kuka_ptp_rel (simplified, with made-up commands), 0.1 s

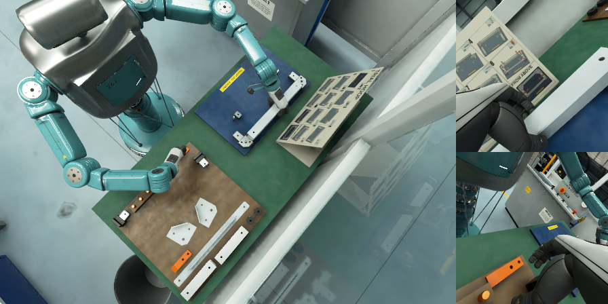R joints 77 24 -65 71 102 -86 -70, 516 -86 105, 0 0 -100, -38 92 0, 63, tips 15 8 124, 21 86 125, 4 86 126. L joints 80 48 -77 65 66 -48 22, 664 381 64, 1 -1 -100, -100 -1 0, 34, tips 15 -22 124, 21 -71 125, 4 -71 125. Torso joints 283. Base. Camera 816 -109 1201, -15 17 -97, 74 67 0

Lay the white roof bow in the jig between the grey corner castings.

R: PTP_REL {A1 0.00, A2 0.02, A3 0.00, A4 0.05, A5 0.00, A6 0.01, A7 0.03}
R: GRIP(62.8)
L: PTP_REL {A1 -0.37, A2 -0.34, A3 -0.21, A4 -0.11, A5 -0.89, A6 0.35, A7 0.60}
L: GRIP(19.2)
